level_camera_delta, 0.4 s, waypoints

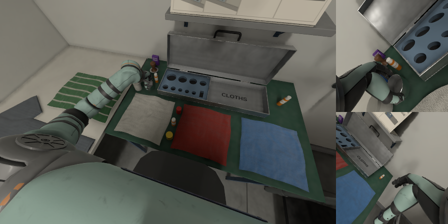R 508 218 23, 0 100 0, 29 0 96, 81, tips 13 -10 103, 18 89 104, 3 90 105. L -132 494 448, 0 100 0, -19 0 -98, 45, tips 13 -11 105, 18 -69 105, 3 -69 106. Base. Head 17 54. Camera 542, -4 88 47, 100 4 0

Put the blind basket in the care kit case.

R500500500500500500500 L526459497500504500485t501489499i500506500m500505500 B500500500 E499500
